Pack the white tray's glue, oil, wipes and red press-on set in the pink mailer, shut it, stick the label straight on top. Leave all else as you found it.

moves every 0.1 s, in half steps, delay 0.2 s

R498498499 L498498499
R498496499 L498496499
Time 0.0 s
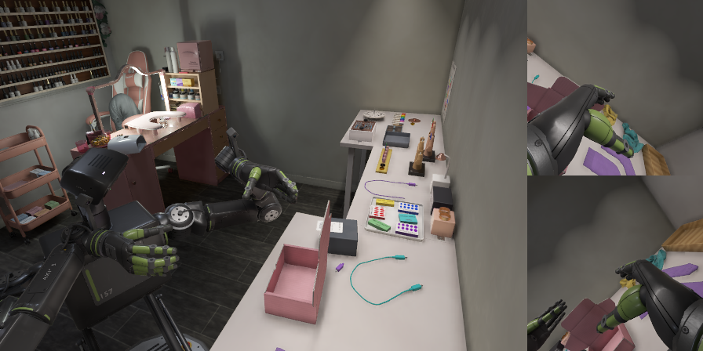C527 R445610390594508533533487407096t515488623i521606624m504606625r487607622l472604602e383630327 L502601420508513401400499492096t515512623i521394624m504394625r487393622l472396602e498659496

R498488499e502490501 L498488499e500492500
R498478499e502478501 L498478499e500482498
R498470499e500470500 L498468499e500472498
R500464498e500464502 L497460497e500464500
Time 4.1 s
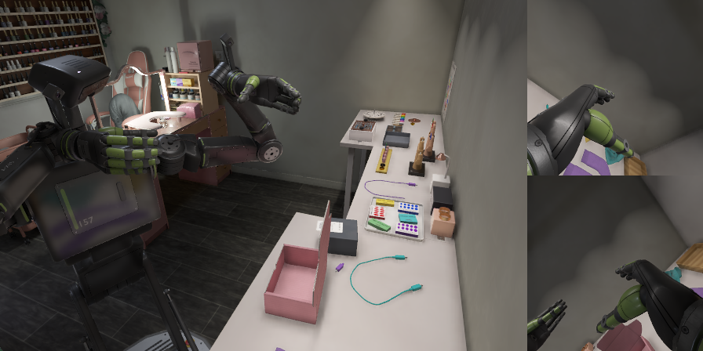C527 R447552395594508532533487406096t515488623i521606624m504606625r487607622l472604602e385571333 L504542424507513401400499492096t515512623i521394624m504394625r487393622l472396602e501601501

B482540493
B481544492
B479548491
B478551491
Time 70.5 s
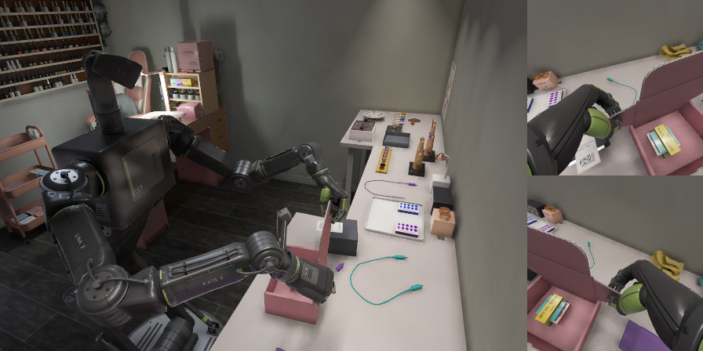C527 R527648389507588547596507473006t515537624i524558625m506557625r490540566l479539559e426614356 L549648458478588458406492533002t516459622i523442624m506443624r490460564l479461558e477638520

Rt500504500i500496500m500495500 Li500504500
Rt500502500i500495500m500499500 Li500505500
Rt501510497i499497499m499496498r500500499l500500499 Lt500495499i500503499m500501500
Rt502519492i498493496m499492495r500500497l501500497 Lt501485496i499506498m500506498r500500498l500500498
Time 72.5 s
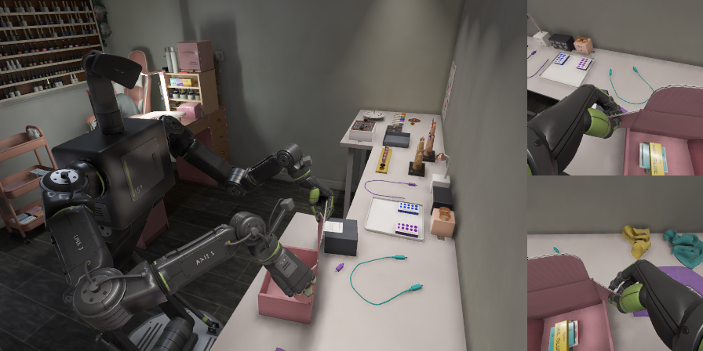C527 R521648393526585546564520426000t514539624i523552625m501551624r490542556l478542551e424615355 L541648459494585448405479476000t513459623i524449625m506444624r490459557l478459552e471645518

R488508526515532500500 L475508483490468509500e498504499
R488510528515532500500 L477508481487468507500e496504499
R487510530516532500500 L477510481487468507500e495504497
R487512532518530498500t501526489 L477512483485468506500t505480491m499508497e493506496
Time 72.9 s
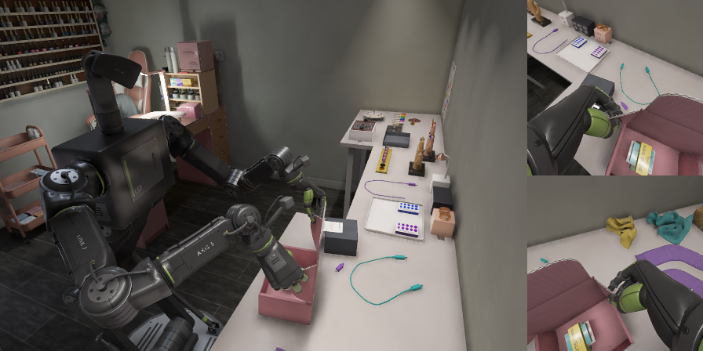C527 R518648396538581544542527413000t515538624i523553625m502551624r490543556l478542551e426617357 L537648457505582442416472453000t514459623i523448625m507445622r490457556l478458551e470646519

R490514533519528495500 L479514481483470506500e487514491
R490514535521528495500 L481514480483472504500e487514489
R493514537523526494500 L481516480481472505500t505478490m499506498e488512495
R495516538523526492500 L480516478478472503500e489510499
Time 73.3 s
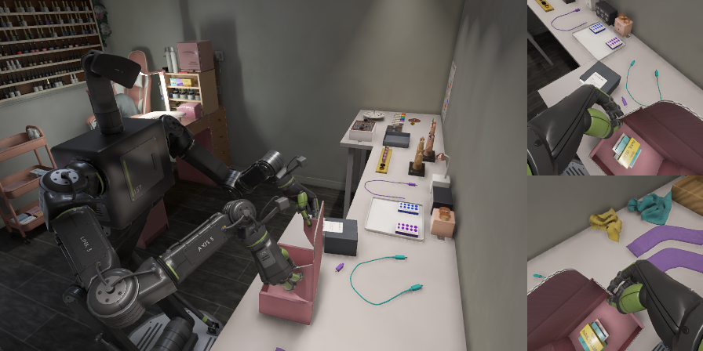C527 R517649400552576540520535408001t515536625i523553625m502552624r490543556l478542551e427620360 L533649454518575436431463437000t515461624i523448625m506446622r490457556l478458551e468648518

R496516540524524490500t501530487 L480518478478474503500e488512501
R496518542526520487500 L482518476476476502500e486512501
R499516544529516483500t504531487i497488495m504487494e487550522 L483518473469480501500e483516504
R500516541531512482500e480560526 L483518473469486501500e476522502
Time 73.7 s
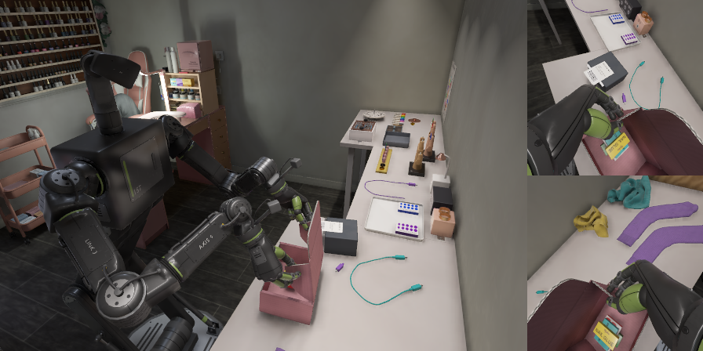C527 R515650403566567534500545411005t514533625i524554625m501554625r490543556l478542551e428626363 L530651452533566433447454429003t515464624i524448625m506444623r490457556l478458551e466650518

R502508534523504486500e484542518 L486512477478496501500
R502500526 L488506478t504473489i497512495m499511495
hold
hold
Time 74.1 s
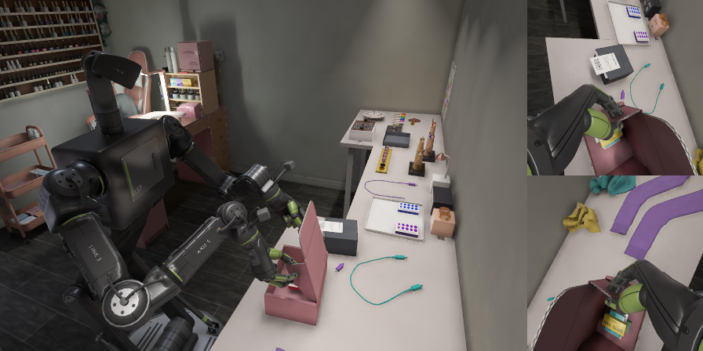C527 R515653407577556530492556418009t518532626i524556626m506558626r490543556l478542551e426635368 L529653450546554430458443429007t514465624i524446625m506441624r490457556l478458551e462654519

hold
hold
hold
R488516528504486483500e466538504 L476522487491512490500
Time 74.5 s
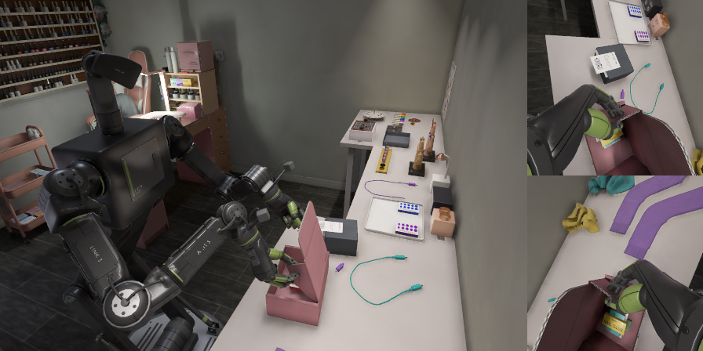C527 R515653407578555530491556418009t518533626i524556626m507558626r490543556l478542551e426635368 L529653450546554430459443429006t513465624i525446625m506441624r490457556l478458551e462654519

R473534532497482472500e436568510 L461540491492514477500
R467538531489482474500e435566512 L455544495500516475500
R471534526485484481500e448550513 L464542495509514477500
R484524518487484489500e465532509 L478532493517504485500
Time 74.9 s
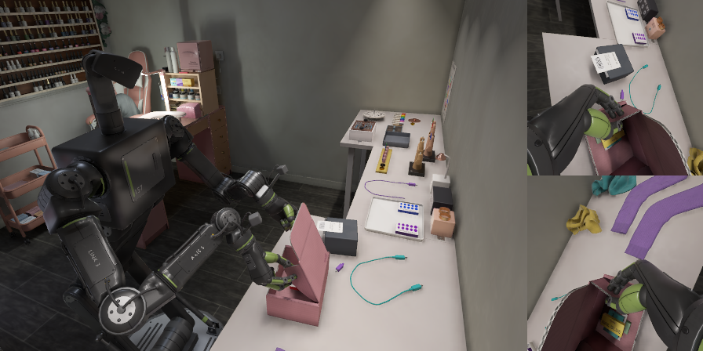C527 R512656407582550529498553415009t517533625i523557626m507558626r490543556l478542551e420642369 L526656451551548428452446430006t512464624i525446625m506441624r490457556l478458551e456658524

R493514514491484496500e478518503 L486522493523494492500
R496510509494486500500e484510502 L490518492528488495500t506478491
R496508507494486500500t503527489m498482491e486508501 L491516496528486495500
R495506505492488500500e485508500 L494516500528486495500
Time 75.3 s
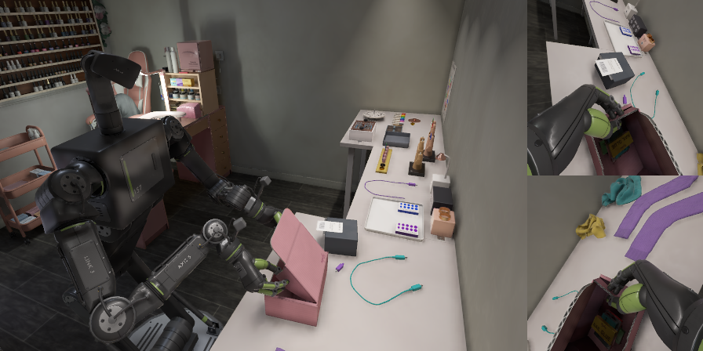C527 R508661408584547526505541409006t515536625i523557626m507557627r490543556l478542551e412649371 L522661453560548436447463423000t512460623i525447625m506443624r490457556l478458551e452661527

R495504505492488500500 L494516501530484495500i495513495m500507497
R493502504492488500500 L497516503529482493500
R492504502492490502500t504519493i498489496m496485493 L497516503527484493500
Rt502506498i499497499m498495498 L498512500518490498500
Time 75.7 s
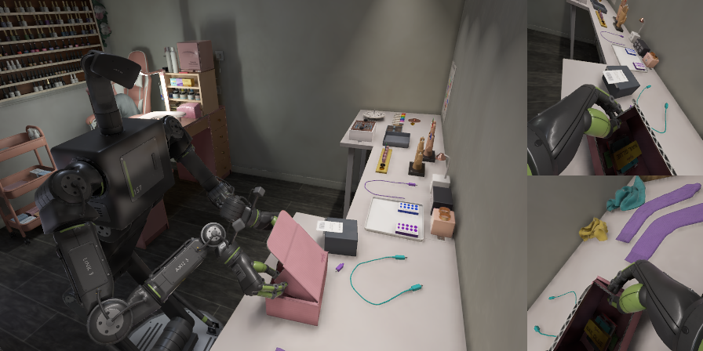C527 R507663407583549525508533406003t514538624i523555625m510557627r490543556l478542551e410651372 L521663454571555456457483411000t513459623i525447625m506446623r490457556l478458551e453660519

Rt501498500i500502500m500501500
Rt502496500i500504500m501504500 Lt505481492i497514493
Rt502495500i500505500m501506500 L500508502503502503500
Rt502488500i500511500m500512499r500498504l500498504
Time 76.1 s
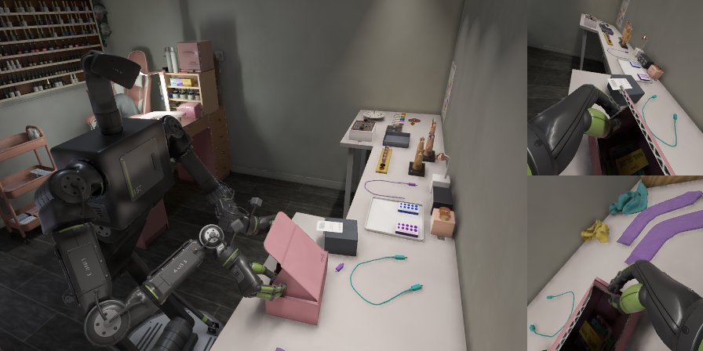C527 R506664406583551524510529405004t513537624i523556626m509557627r490543556l478542551e409650371 L521664455577556469465495406000t513459623i523447625m506446624r490457556l478458551e454659514

Rt501492501i500511500m498508499l500499503
Rt500495500i500510499m497504499r500498507l501498506
Ri500503499r500500504
Ri500498500r500500503l500500503
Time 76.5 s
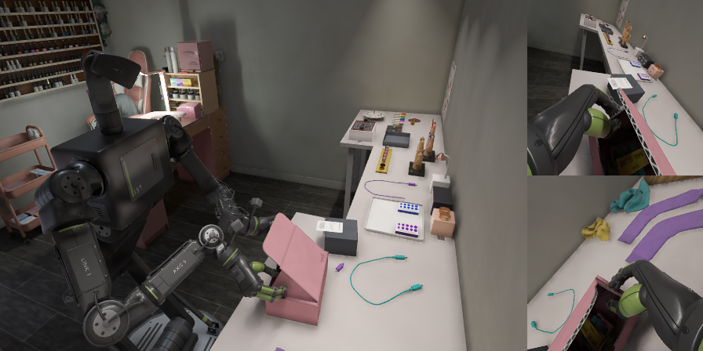C527 R506664407582551526512530405024t515528624i524566626m509568626r490542559l478540553e409650371 L521665455576556469465496406000t512459623i523447625m506446624r490457556l478458551e454659514

Rm499499500r500500502l500500502
Rr500500502l500500502
Rr500500502
hold
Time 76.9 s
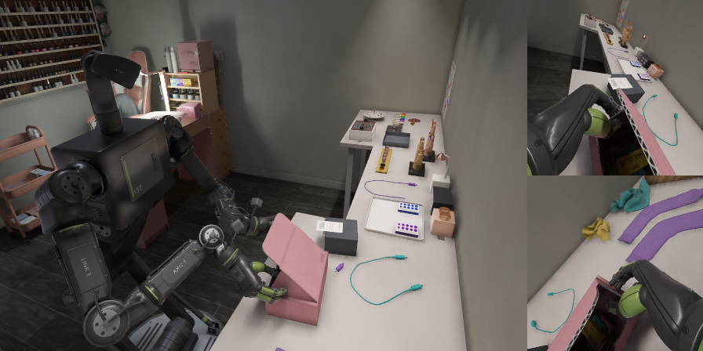C527 R506664407582551527512530405025t515527624i524568625m507568625r490541563l478540557e409650371 L521665455576556469465496406000t512459623i523447625m506446624r490457556l478458551e454659514

Rr500499501
Rr500499501 Lt505479490i497514494m499508495
R493494504 Lt505477489i497515493m499509495
R481488507 Lt505476489i497516493m499510495
R457484509
R433480504
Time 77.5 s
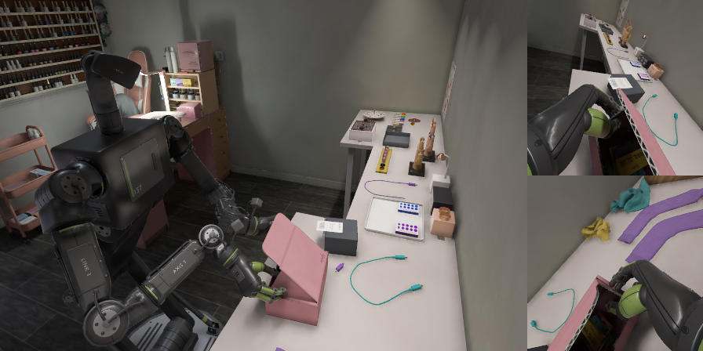C527 R506664407582551527512530405025t515527624i524567625m506567625r490540566l478539559e409650370 L521665455576556469465496406000t512459623i523447625m506446623r490457556l478458551e454659514

R426482477 Lt504475488i493513494
R435484452498498500500t500493500i500506500m500506500e429494462
R464476470493488506500t500481500i500518500m500518500e460490471 L498506500502502500500
R495466503488476511500t500470500i500529500m500527500 L497510503501502498500
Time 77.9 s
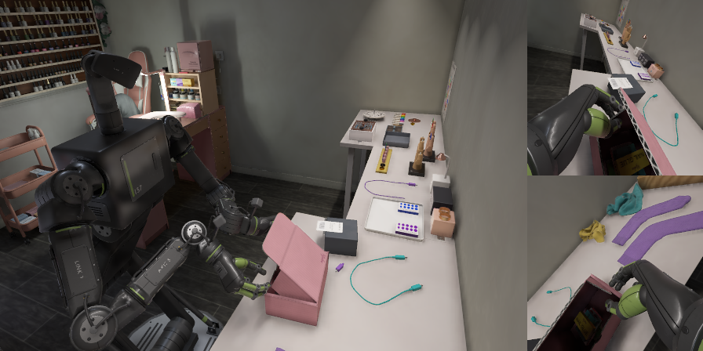C527 R493660406582551526512530405025t515527624i524567625m506567625r490540566l478539559e401651367 L521665455576557469465495406000t514460623i528448625m506447624r490457556l478458551e453659514

R511462520485472516500t501471500i500528500m500531500 L497514503500502498500i493515493
R512462524486472518500 L497514503500500498500
R510462524488472517500t500489499 L497514503501500498500
R512462522488472517500i500504499 L499514502501502498500
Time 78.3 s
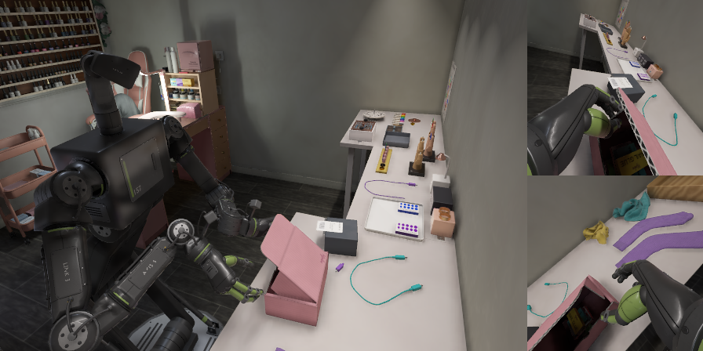C527 R489655404573559534524524406079t515500625i524595626m506593626r490540566l478539559e399647362 L520666455577555468465496407000t514460623i527448625m506447624r490457556l478458551e453660515

R516462521485470516500
R518464522487470516500
R521466526487470516500e552462501
R525466527487470516500e552460503
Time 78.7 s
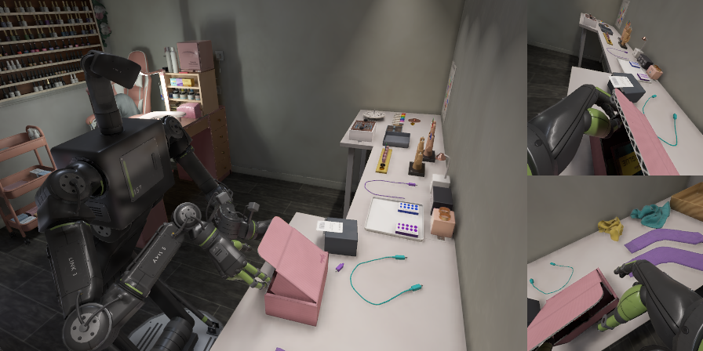C527 R492647409556572541541519411096t515490624i524603625m506604626r490540566l478539559e409641360 L520668455579552468465496407000t514460623i528449625m506447624r490457556l478458551e452661516

R530468530487470514500
R533472533486470512500
R537476534484470510500
R542478535484470510500 Li491515493
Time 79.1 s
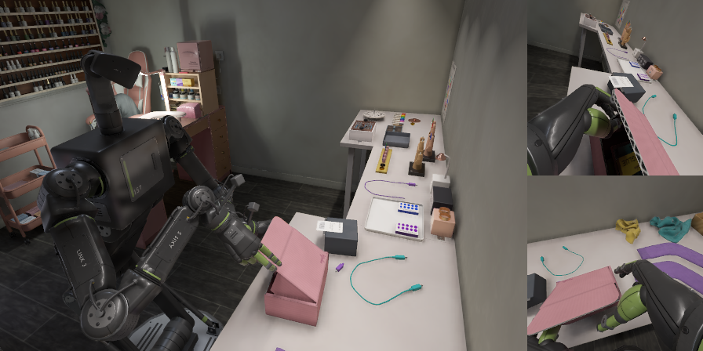C527 R497640415537581545558518421096t515490624i524604625m506604626r490540566l478539559e421632362 L520668455579552468465496407000t514460623i528449625m506447624r490457556l478458551e452661516

R544484536486470512500
R544490536486470512500
R543492539486472512500
R542494543484472512500
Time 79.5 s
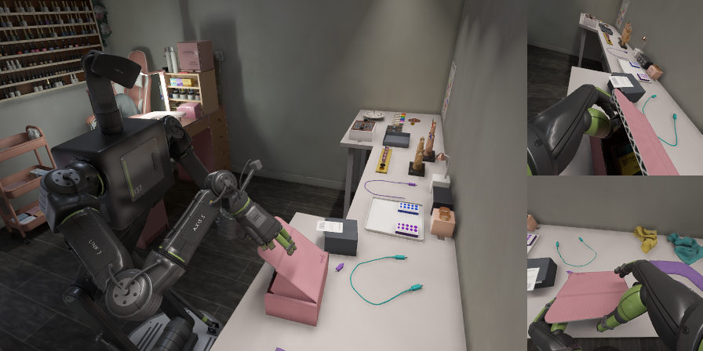C527 R505636422518589542574516435096t515490624i524604625m506604626r490540566l478539559e433625367 L520668455579552468465496407000t514460623i528449625m506447624r490457556l478458551e452661516

R538496546485472514500 Li491516492
R533498551485472514500
R530502554487470514500
R526508555486472512500 Lt504475489
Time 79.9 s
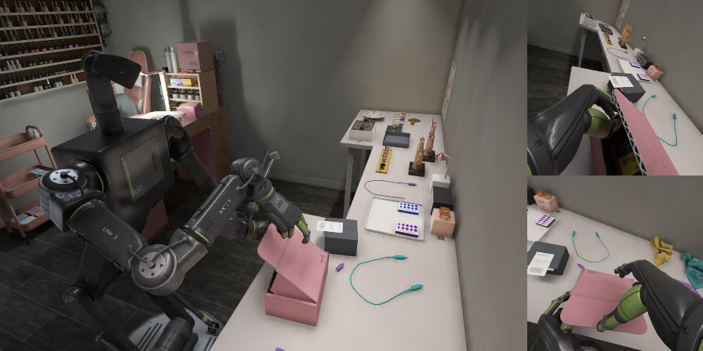C527 R514636431500594534585518451096t515490624i524604625m506604626r490540566l478539559e443617377 L520668455579552468465496407000t514460623i527449625m506447624r490457556l478458551e452661516

R520524549488478509500
R513538536491484506500e513496536
R501542520497492503500e501510514
R492538508 L498504500
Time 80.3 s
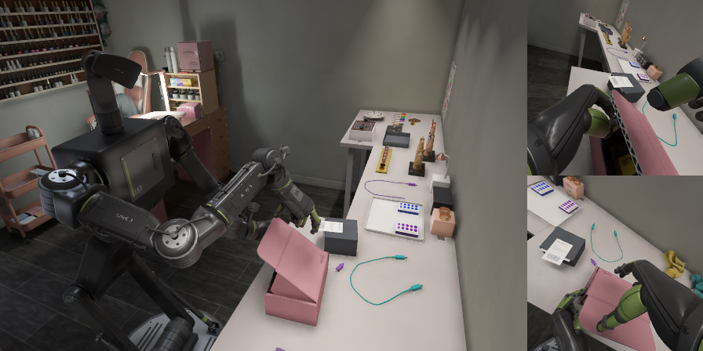C527 R520639442484596523592523467096t515490624i524604625m506604626r490540566l478539559e451612390 L520668455579552468465496407000t513460623i525448625m505447624r490457556l478458551e452661516

R488528503500500500500
R490516500500500500500 Lt503481492i495513494m500507496
R492508500 Lt501493498i498504499m500502499
Lt500501500i501499500m500499500
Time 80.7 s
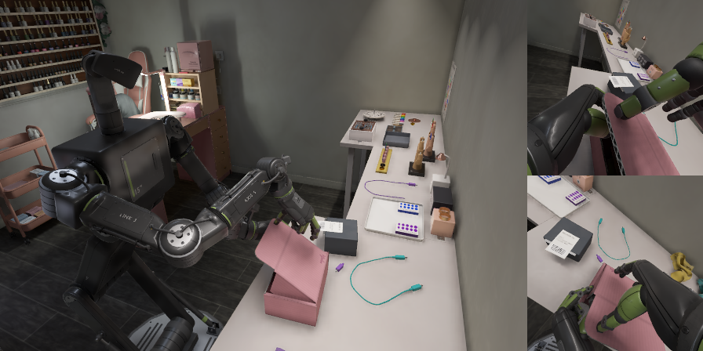C527 R520647445481596520592524470096t515488623i524604625m506604626r490540566l478539559e451615392 L520668455579553468465496407000t512460623i525449625m505447624r490457556l478458551e451661516

Rt499502500 Lt501503500i502497500m500497500
Lt501505500i502494500m500495500
Rt499502501 Lt502512500i500485500m500488501r500502504l500502504
Lt502511500i499487500m500490501r500501503l500501503
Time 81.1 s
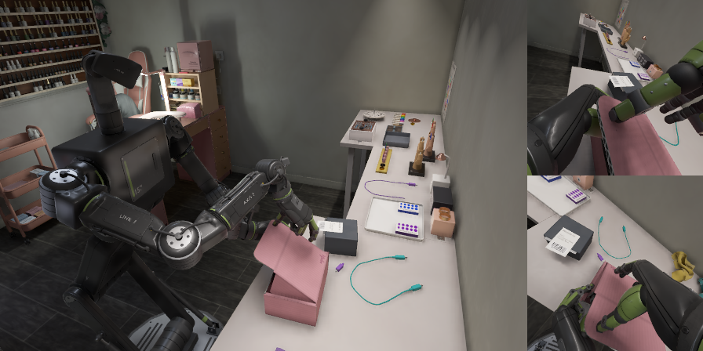C527 R519648445481596521592524470096t515489623i524604625m506604626r490540566l478539559e451616392 L520668455578553468464496407002t512463624i525447625m506445624r490457556l478458551e451661516

Lt502507500i499492500r500502507l501502506
Li499498500r500500504
Rt499502500 Li499500500m501499500r500500504l500500503
Lr500500502l500500502
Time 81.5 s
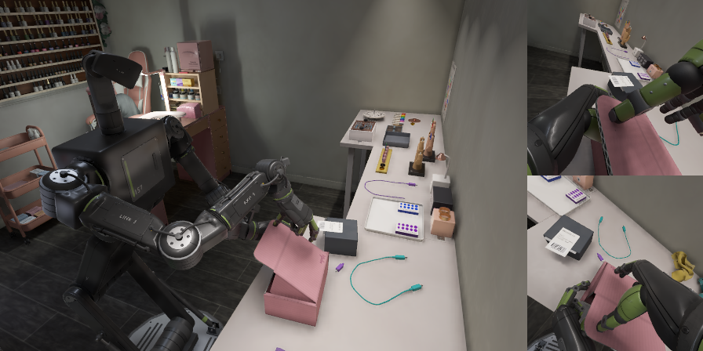C527 R519648445481596521592524470096t515489623i524604625m506604626r490540566l478539559e451616392 L520669455578553468464496407025t514473624i525433625m506435625r490459560l478460554e451661516

Lr500500502l500500502
Ll501501502
Lr500500502
Lr500501501
Rt500502500 Lr500501501
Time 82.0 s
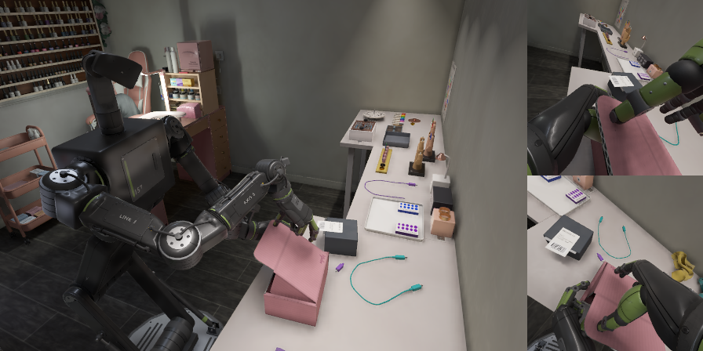C527 R519648445481596521592524470096t515490623i524604625m506604626r490540566l478539559e451616391 L520668455578553468464496407025t515474624i524433625m507434625r490459565l479461559e452661516

Rt500504500
L498498499
R498500499t501503501
L498498499
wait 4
Rt500501500
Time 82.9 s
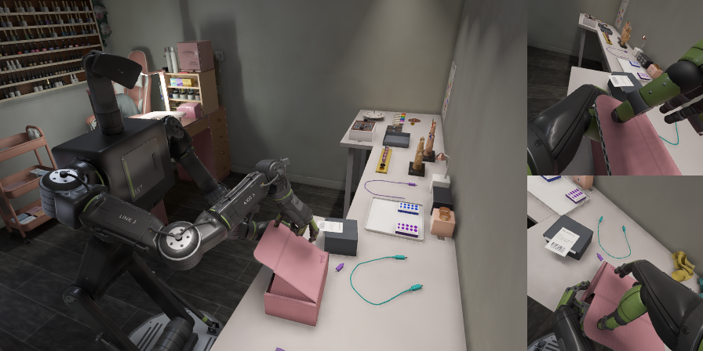C527 R519649444481596521592524470096t516493624i524604625m506604626r490540566l478539559e450616391 L520669455578553468464496407025t515474624i524433625m507434625r490460566l479461559e451661516

hold
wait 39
L476494510493510498500
L452492522486522495500
L445502536484526494500e448520589
